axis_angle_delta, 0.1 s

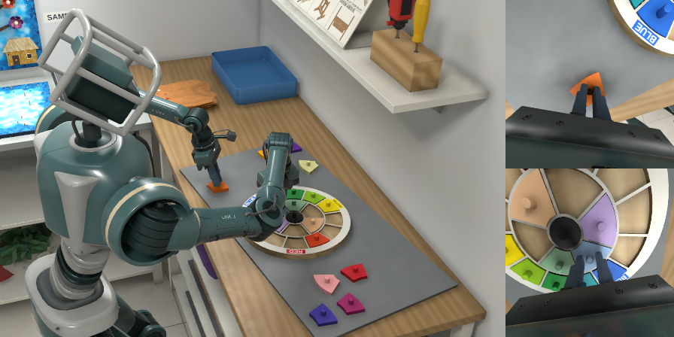R 542 21 47, 0 1 -100, -100 9 0, 22. L 469 233 39, 20 -19 -96, -69 -72 0, 11. Base. Camera -363 -1215 1179, 46 70 -55, 84 -55 1

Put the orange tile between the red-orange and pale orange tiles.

right position: 0.0 0.0 0.2; gripper: 2.8
left position: 0.0 0.0 2.6; gripper: 0.0
base: 0.0 0.0 0.0
